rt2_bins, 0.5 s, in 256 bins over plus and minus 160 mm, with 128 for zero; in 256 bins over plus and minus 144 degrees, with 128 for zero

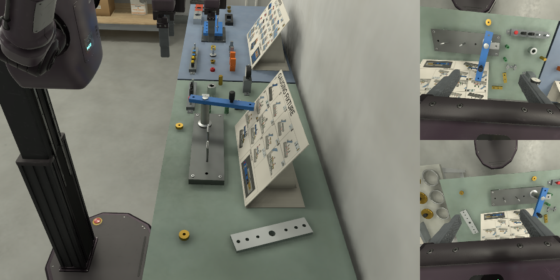R 361 -104 1370, 0 0 -100, 0 100 0, 110. L 470 218 1265, 1 0 -100, 1 100 0, 110. Base. Camera 464 -946 1754, 1 77 -64, 100 1 3

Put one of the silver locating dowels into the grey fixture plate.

0 128 128 128 128 128 128 0 145 191 134 130 123 122 0 128 128 128
